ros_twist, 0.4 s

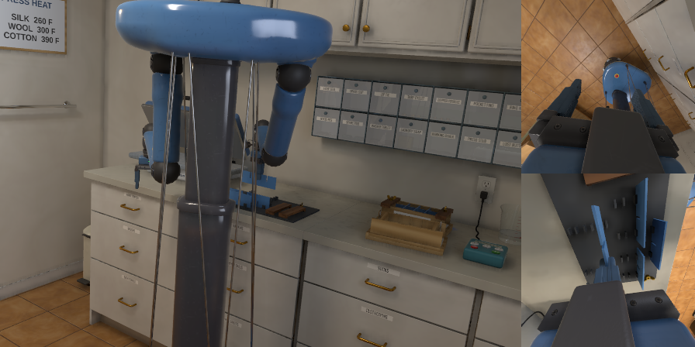R 576 -63 121, 1 0 -100, -92 40 -1, 3. L 300 343 91, 0 0 -100, 26 -97 0, 94. Base. Camera -1530 -348 591, 97 13 -21, 15 -99 9

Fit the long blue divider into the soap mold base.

right_twist: {linear: {x: -0.081, y: -0.188, z: 0.087}, angular: {x: 0.05, y: -0.32, z: 0.04}}
right_gripper: {position: 0.000}
left_twist: {linear: {x: 0.000, y: 0.000, z: 0.000}, angular: {x: 0.00, y: 0.00, z: 0.00}}
left_gripper: {position: 0.094}
cmd_vel: {linear: {x: 0.000, y: 0.000}, angular: {z: 0.000}}
